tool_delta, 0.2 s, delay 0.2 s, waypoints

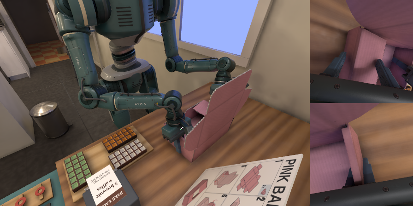R 87 493 349, 16 96 -23, -79 -1 -61, 9. L 266 433 492, -16 85 -51, -70 -46 -54, 68. Base. Camera 514, -2 60 80, 100 3 0

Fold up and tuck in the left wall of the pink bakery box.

R495501509498499499491 L497501512517500505497 B500500500
